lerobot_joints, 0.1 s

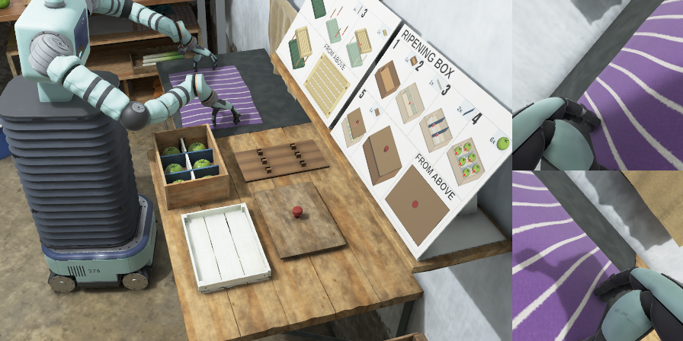R joints 57 33 -59 84 51 -74 73, 577 -79 13, 0 0 -100, 98 20 0, 65, tips 13 1 105, 18 78 106, 3 79 105. L joints 26 62 -35 109 49 -76 82, 492 333 12, 1 1 -100, -98 -20 -1, 65, tips 12 -1 105, 17 -78 106, 3 -79 105. Torso joints 249. Base. Camera 622 -1765 1149, 3 78 -63, 100 -4 0
{"right_j1.pos": 57.5, "right_j2.pos": 32.7, "right_j3.pos": -58.5, "right_j4.pos": 84.5, "right_j5.pos": 51.0, "right_j6.pos": -73.6, "right_j7.pos": 73.4, "right_grip.pos": 81, "right_thumb_x.pos": 13.0, "right_thumb_y.pos": 0.8, "right_thumb_z.pos": 104.7, "right_index_x.pos": 18.2, "right_index_y.pos": 77.7, "right_index_z.pos": 105.6, "right_middle_x.pos": 3.4, "right_middle_y.pos": 79.5, "right_middle_z.pos": 105.3, "left_j1.pos": 25.8, "left_j2.pos": 62.0, "left_j3.pos": -35.1, "left_j4.pos": 108.8, "left_j5.pos": 49.4, "left_j6.pos": -75.6, "left_j7.pos": 82.0, "left_grip.pos": 81, "left_thumb_x.pos": 12.3, "left_thumb_y.pos": -0.7, "left_thumb_z.pos": 104.6, "left_index_x.pos": 17.3, "left_index_y.pos": -78.1, "left_index_z.pos": 105.6, "left_middle_x.pos": 3.0, "left_middle_y.pos": -78.6, "left_middle_z.pos": 105.0, "t1.pos": 248.8, "forward.pos": 0.0, "left.pos": 0.0, "turn_left.pos": 0.0}

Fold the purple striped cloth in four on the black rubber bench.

{"right_j1.pos": 57.5, "right_j2.pos": 32.6, "right_j3.pos": -58.6, "right_j4.pos": 83.9, "right_j5.pos": 50.9, "right_j6.pos": -73.3, "right_j7.pos": 73.2, "right_grip.pos": 80, "right_thumb_x.pos": 12.0, "right_thumb_y.pos": 0.4, "right_thumb_z.pos": 104.7, "right_index_x.pos": 18.1, "right_index_y.pos": 77.8, "right_index_z.pos": 105.6, "right_middle_x.pos": 3.4, "right_middle_y.pos": 77.4, "right_middle_z.pos": 105.3, "left_j1.pos": 25.8, "left_j2.pos": 61.8, "left_j3.pos": -35.2, "left_j4.pos": 108.1, "left_j5.pos": 49.4, "left_j6.pos": -75.1, "left_j7.pos": 81.6, "left_grip.pos": 81, "left_thumb_x.pos": 12.7, "left_thumb_y.pos": -0.3, "left_thumb_z.pos": 104.6, "left_index_x.pos": 18.3, "left_index_y.pos": -78.1, "left_index_z.pos": 105.6, "left_middle_x.pos": 3.9, "left_middle_y.pos": -78.5, "left_middle_z.pos": 105.0, "t1.pos": 248.3, "forward.pos": 0.0, "left.pos": 0.1, "turn_left.pos": 0.0}
